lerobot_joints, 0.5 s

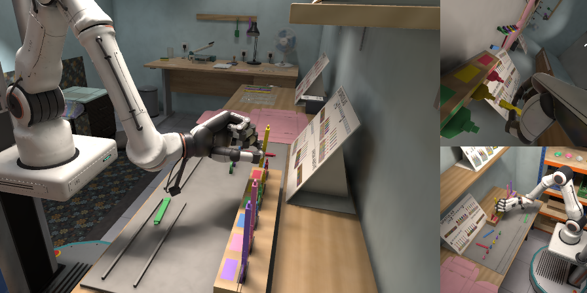R joints 18 26 125 -33 -87 -36, 717 0 985, 100 -1 -6, 1 100 5, 1, tips 25 51 154, 28 82 156, 9 65 89, -14 61 80, -31 60 72. Torso joints 471. Base. Camera 743 -712 1315, -18 89 -42, 98 21 3
{"j1.pos": 18.3, "j2.pos": 26.3, "j3.pos": 125.3, "j4.pos": -33.1, "j5.pos": -87.3, "j6.pos": -36.0, "grip.pos": 1, "thumb_x.pos": 25.0, "thumb_y.pos": 51.1, "thumb_z.pos": 153.8, "index_x.pos": 27.9, "index_y.pos": 82.2, "index_z.pos": 156.3, "middle_x.pos": 9.1, "middle_y.pos": 64.5, "middle_z.pos": 88.9, "ring_x.pos": -14.1, "ring_y.pos": 61.1, "ring_z.pos": 79.5, "little_x.pos": -31.1, "little_y.pos": 59.8, "little_z.pos": 72.1, "t1.pos": 471.5, "forward.pos": 0.0, "left.pos": 0.0, "turn_left.pos": 0.0}

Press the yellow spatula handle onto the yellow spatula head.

{"j1.pos": 17.4, "j2.pos": 28.8, "j3.pos": 124.8, "j4.pos": -29.8, "j5.pos": -89.8, "j6.pos": -41.5, "grip.pos": 0, "thumb_x.pos": 29.0, "thumb_y.pos": 68.1, "thumb_z.pos": 145.8, "index_x.pos": 29.3, "index_y.pos": 65.0, "index_z.pos": 146.5, "middle_x.pos": 9.1, "middle_y.pos": 64.5, "middle_z.pos": 88.8, "ring_x.pos": -14.3, "ring_y.pos": 61.5, "ring_z.pos": 79.3, "little_x.pos": -30.5, "little_y.pos": 59.8, "little_z.pos": 72.1, "t1.pos": 471.5, "forward.pos": 0.0, "left.pos": 0.1, "turn_left.pos": 0.0}
